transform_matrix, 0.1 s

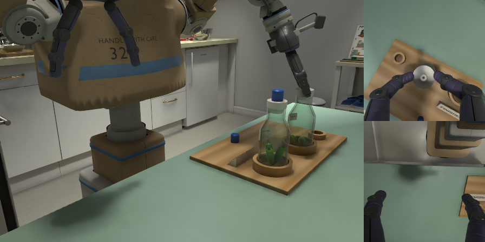R 327 -271 245, 0 0 -100, 0 100 0, 126, tips 0 -74 146, 0 74 147. L 510 133 159, 37 21 -91, 50 -86 0, 30, tips 0 23 145, 0 -24 145. Base. Camera 768 -539 302, -66 69 -31, 73 69 -2
right matrix: -1.000 0.000 -0.002 0.327 0.000 1.000 0.000 -0.271 0.002 0.000 -1.000 0.245; gripper: 0.126; thumb: 0.000 -0.074 0.146; index: 0.000 0.074 0.147
left matrix: 0.782 0.502 0.369 0.510 0.456 -0.865 0.210 0.133 0.425 0.004 -0.905 0.159; gripper: 0.030; thumb: 0.000 0.023 0.145; index: 0.000 -0.024 0.145
base: 0.000 0.000 0.000

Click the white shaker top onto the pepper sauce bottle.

right matrix: -1.000 0.001 -0.001 0.327 0.001 1.000 -0.001 -0.271 0.001 -0.001 -1.000 0.245
left matrix: 0.782 0.502 0.369 0.510 0.456 -0.865 0.210 0.133 0.425 0.004 -0.905 0.158; gripper: 0.033; thumb: 0.000 0.026 0.145; index: 0.000 -0.026 0.146
